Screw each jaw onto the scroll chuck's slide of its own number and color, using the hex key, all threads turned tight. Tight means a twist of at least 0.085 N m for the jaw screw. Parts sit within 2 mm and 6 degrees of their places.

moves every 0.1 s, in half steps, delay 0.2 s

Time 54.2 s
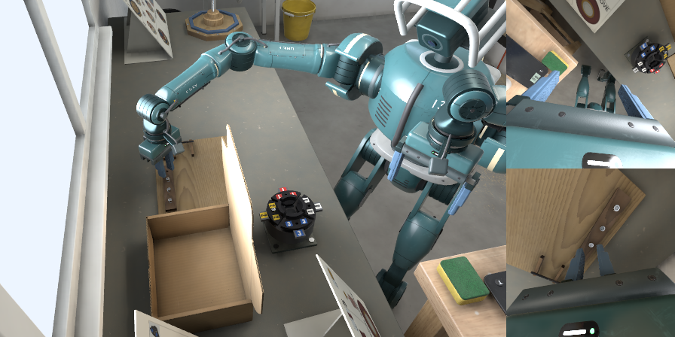C545 R440704449500600501446501416024e490641504 L577640376500600500427500568110e651601367

R501510498
R501524498
R502534496
R501536498
R500526500
R502512501
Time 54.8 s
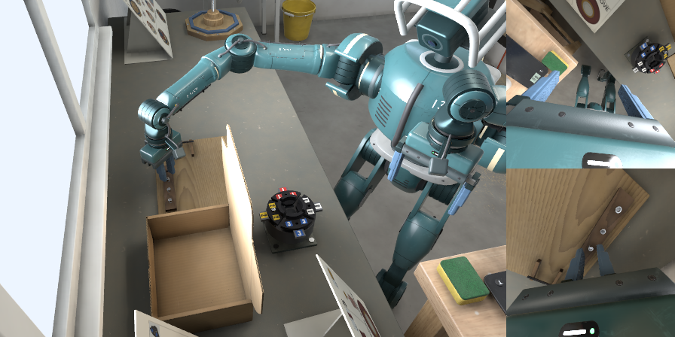C545 R440708449500600500446500416024e490642503 L577640376500600500427500568110e651601367

R500502500499500502476
hold
R500500500
hold
hold
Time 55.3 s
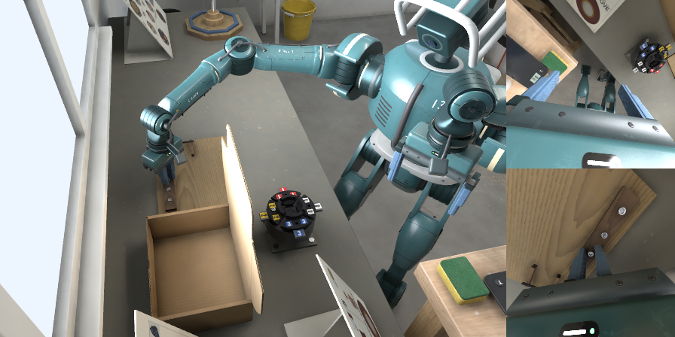C545 R440712449499600500447500416013e490644504 L577640376500600500427500568110e651601367

hold
R500492500
R500476500
R504452500500502500500e502476505
R515432501501506498500e506464515
R527412501501510498500e508458523
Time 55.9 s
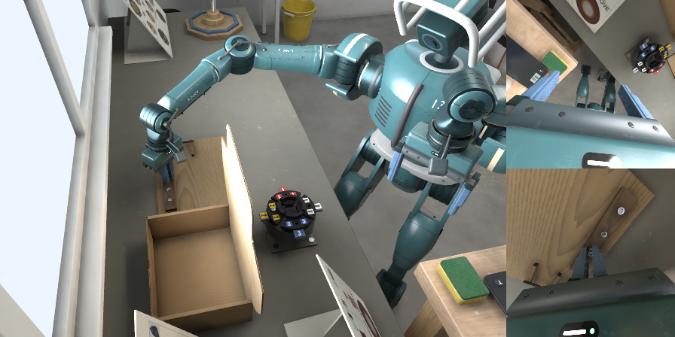C545 R440711449500600500446500416009e490643504 L577640376500600500427500568110e651601367

R536400501500514500500
R546398502500518500500
R557400504501518498500
R569408503501518498500
R581422501501518498500
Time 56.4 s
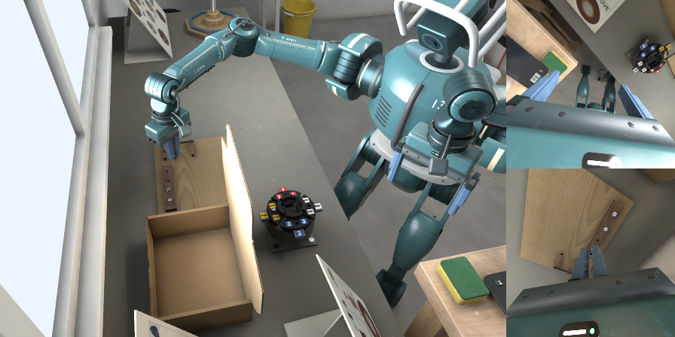C545 R448686449499600500437499422009e492632511 L577640376500600500427500568110e651601367

R593434496501520498500
R601446491501518498500e513470518
R606458485501518498500
R608468477501520498500
R607478462501522498500
